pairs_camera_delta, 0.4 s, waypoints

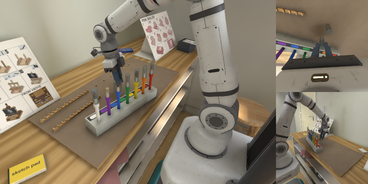R -86 -50 748, 20 83 52, 30 -55 78, 18. Base. Camera 502, 5 -80 -59

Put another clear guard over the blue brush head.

position x=+11 y=-43 z=-144 grip=-3 | base forward=+0 left=+0 turn_left=+0.0
